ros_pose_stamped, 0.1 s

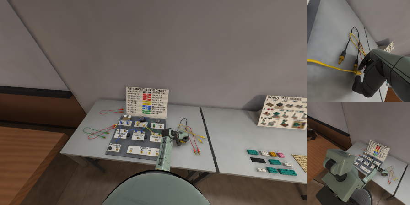R 543 -222 8, -25 -33 -91, 73 -69 5, 11, tips 22 35 129, 24 78 131, 8 53 89, -14 49 80. Base. Head 3 44. Camera 112 4 889, 72 4 -70, 5 -100 0
pose: {position: {x: 0.5427, y: -0.2221, z: 0.0079}, orientation: {x: 0.900, y: 0.382, z: -0.181, w: 0.105}}
gripper: {position: 0.0108}
thumb: {thumb_x: 0.0220, thumb_y: 0.0351, thumb_z: 0.1289}
index: {index_x: 0.0237, index_y: 0.0775, index_z: 0.1310}
middle: {middle_x: 0.0082, middle_y: 0.0525, middle_z: 0.0894}
ring: {ring_x: -0.0136, ring_y: 0.0488, ring_z: 0.0796}
base: {forward: 0.0000, left: 0.0000, turn_left: 0.000}
head: {pan: 0.053, tilt: 0.769}

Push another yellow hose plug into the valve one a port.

pose: {position: {x: 0.5428, y: -0.2221, z: 0.0008}, orientation: {x: 0.900, y: 0.382, z: -0.180, w: 0.107}}
gripper: {position: 0.0112}
thumb: {thumb_x: 0.0221, thumb_y: 0.0350, thumb_z: 0.1289}
index: {index_x: 0.0239, index_y: 0.0779, index_z: 0.1311}
middle: {middle_x: 0.0082, middle_y: 0.0522, middle_z: 0.0891}
ring: {ring_x: -0.0136, ring_y: 0.0491, ring_z: 0.0790}
